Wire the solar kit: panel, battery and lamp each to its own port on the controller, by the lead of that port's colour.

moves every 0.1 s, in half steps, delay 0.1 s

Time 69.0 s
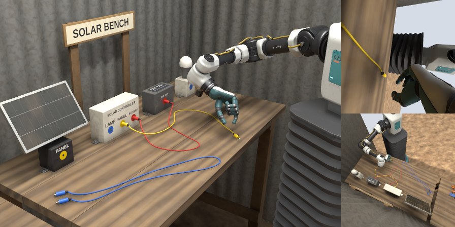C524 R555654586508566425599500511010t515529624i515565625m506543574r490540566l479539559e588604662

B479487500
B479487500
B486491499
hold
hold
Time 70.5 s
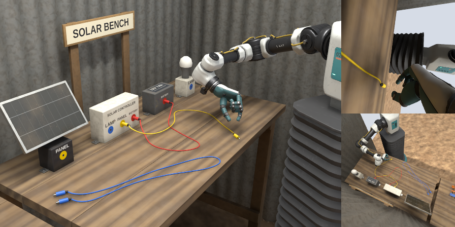C524 R560655594508566425599500511010t515529624i515565625m506543574r490540566l479539559e594605671

R510550473
R511550475
R509546479
R507534485
R503524490
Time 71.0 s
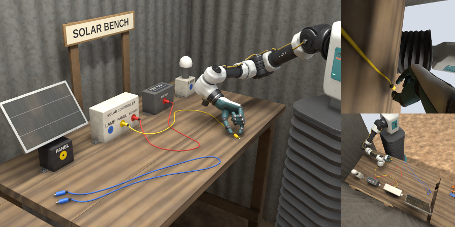C524 R562666589508565425599500511010t515529624i515565625m506543574r490540566l479539559e598622663

R502510496
hold
Ri500499500
Rt501500500
hold
Rt501504500i501496500
hold
R500498497t501505500i501495500
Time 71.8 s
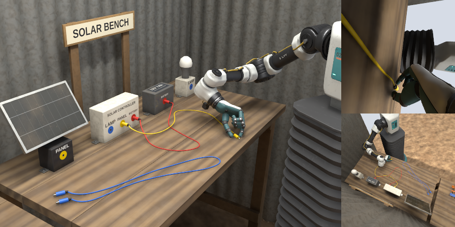C524 R563669588508565425599500511009t514530624i515564625m506543574r490540566l479539559e600626661

Rt501504500i501494500
Rt501504500i501494500
Rt500504500i501493499
Rt500504500i501492499
Rt500502499i501493498
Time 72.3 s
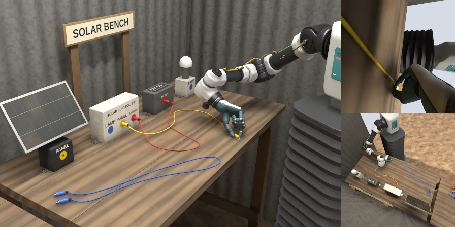C524 R563669588508565425599500511003t515535625i515562626m506543574r490540566l479539559e600626661

R500498497t501508497i502487496m500500498r500500498l500500499
Rt501515494i503481493m500500497r500500497l500500497
Rt502517494i503481493l501500497
Rm500500497r500500497
Rm500500497r500500497l501501498
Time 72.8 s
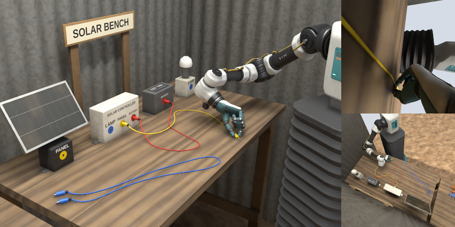C524 R563669588508565425599500511000t515536624i516559626m506543571r490540563l479539557e600626661

Rm500500497l500500498
Rm500500497r500500497l500500498
R499494498m500500497l500500498
R494472499m500500497r500501497l500501498
R486446501503504500500t502513495i503485494m500500497l500501498
R470434502515518504500t501508498i502490497m500500497r500501498l500501498
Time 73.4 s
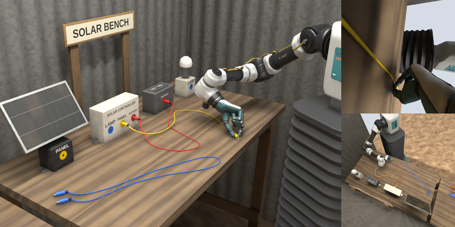C524 R562667588508565425599500510000t515536624i516559626m506544567r490540559l479540553e599625662

R456436500527534507500t501506498i502492497r500501498
R443448499536548509500t501508498i501491497m500501498l500501499
R436456500539556509500t501510497i501489496r500501499
R432468502534560510500t501512496i502487496r499502499
R432474502530562510500t501514495i502486495
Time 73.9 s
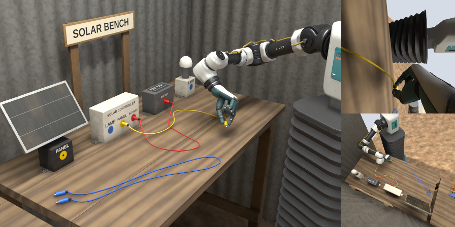C524 R550655589485580442598506483001t516535624i516559626m506545563r490542556l478542551e593609668

R431480503525564511500t501515495i502484494
R428482503522566514500t502516494i503482493
R426486504518568514500
R426488504513570515500
R427490506509570516500t501515495
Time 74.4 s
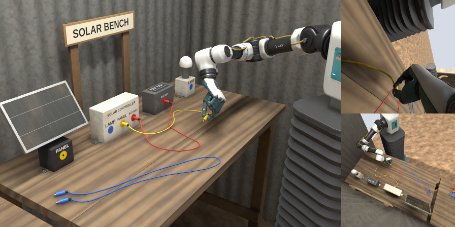C524 R534651592458587473579520442000t516536624i516559626m506545563r490543556l478542551e592607669

R427490506503570518500
R426492507497568520500
R426494507492568520500
R426494507489568523500
R429494507486566525500
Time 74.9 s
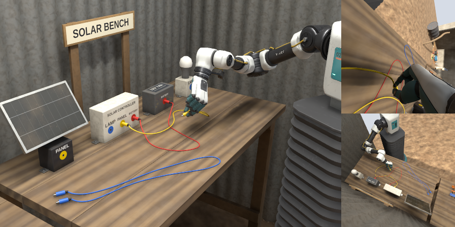C524 R516649595441580505533530410000t516537624i517559626m506545563r490543556l478542551e593622660

R431496508480564527500
R434498508477560529500
R441500508474552529500
R449500508476542528500
R457502509482530520500t502515494
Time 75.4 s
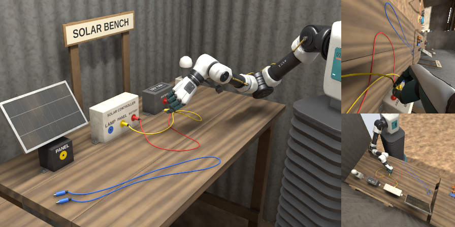C524 R497648598434570528473513404000t516537624i517559626m506545563r490543556l478542551e596639645

R464504509489518513500
R477502506495508506500t502513495i501485494
Rt502508498i500490497
Rt502506498i500491497
hold
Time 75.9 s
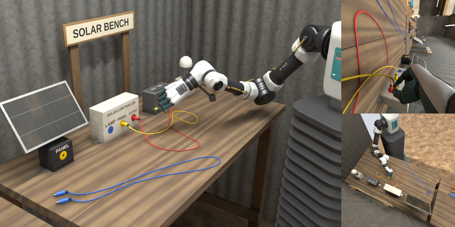C524 R489648601431566531459500409000t516536623i516559626m506545563r490543556l478542551e597642640

Rt500507498i501491497r500500501
hold
hold
B503503499
B508508498
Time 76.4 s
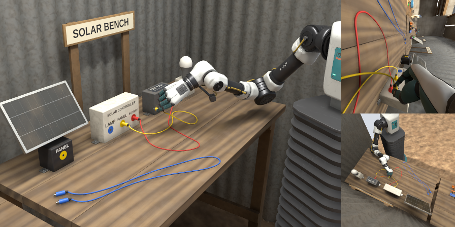C524 R489648601431566531459500409001t517535624i516559626m506545563r490543557l478542551e597642640

B515514496
B521519495
B526525494
B531530492
B537535491
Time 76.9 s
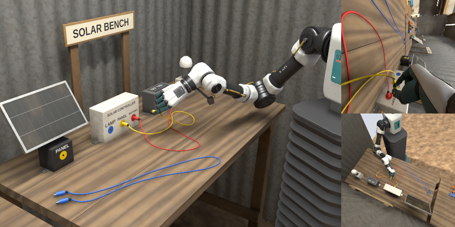C524 R487648594431565532458500409001t517535624i516559626m506545563r490543557l478542551e594643629

B541538490
B544541489
B548545488
B551548487
B552549487
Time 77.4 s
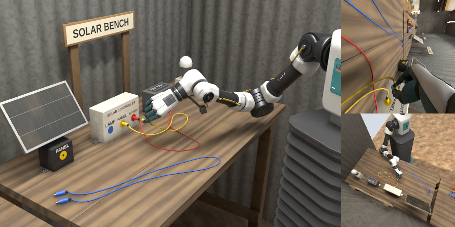C524 R476648571433566535454500411001t517535624i516559626m506545563r490543557l478542551e586643604

B553549486
Rt499507498m500500501 B554550486
B554550487
B552548488
B550547487
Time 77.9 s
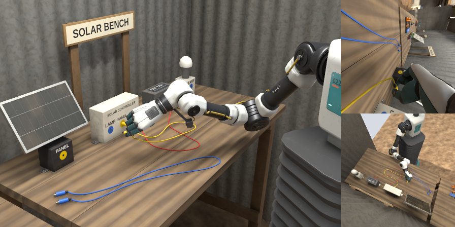C524 R464648547435566538450500413001t516535624i516559626m507545563r490543557l478542551e575642572

B548545487
B544542489
B541539490
B537534491
B532529492
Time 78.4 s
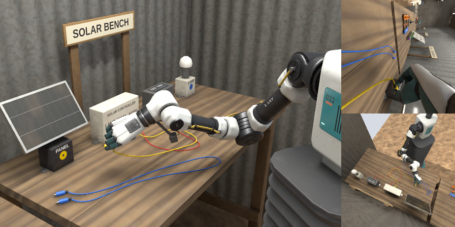C524 R450649521437566541446501416001t516535624i516559626m507545564r490543557l478542551e563642544

B527525493
B520520495
B515515496
B509509498
hold
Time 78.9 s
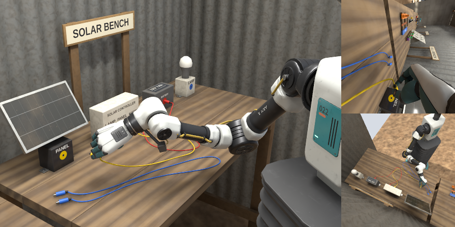C524 R443649509438566542444501417001t516535624i516559626m507545564r490543557l478542551e556642530

hold
hold
hold
hold
hold
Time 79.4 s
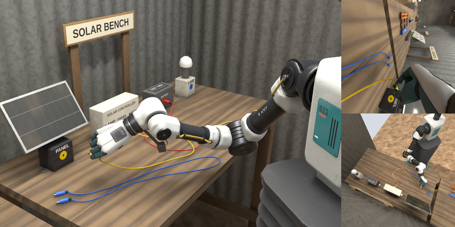C524 R442648509437566542444500417001t516535624i516559626m507545564r490543557l478542551e556642529

hold
hold
hold
R489504505500502500500t500509497i502491497
R473514514500504500500t500510497i502490497m500500499
